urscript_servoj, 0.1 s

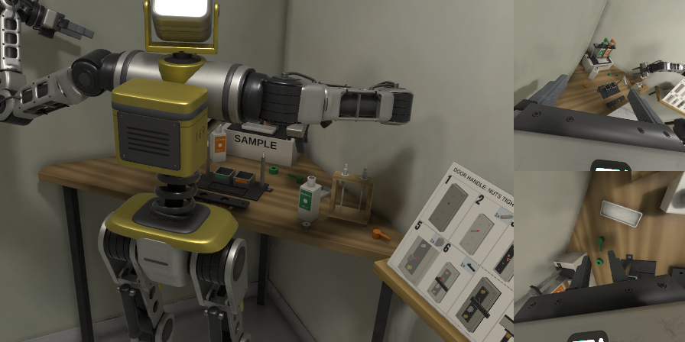R joints 78 51 -94 119 50 -75 -14, 461 -189 173, 45 -4 -89, -89 1 -45, 32. L joints 4 60 55 98 -69 104 -20, 347 454 447, 62 -65 -44, -61 -75 25, 110. Torso joints 475. Base. Camera -1036 -500 848, 85 26 -45, 31 -95 5
servoj([1.3618, 0.8883, -1.6488, 2.0730, 0.8726, -1.3138, -0.2472]) # right
rq_move(182) # right
servoj([0.0677, 1.0419, 0.9657, 1.7110, -1.1963, 1.8069, -0.3432]) # left
rq_move(0) # left
set_torso([0.475])
set_base([0.000, 0.000, 0.0000])

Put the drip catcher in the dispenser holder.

servoj([1.3596, 0.8150, -1.6711, 1.9929, 0.9566, -1.4207, -0.2061]) # right
set_base([0.000, 0.000, -0.0002])
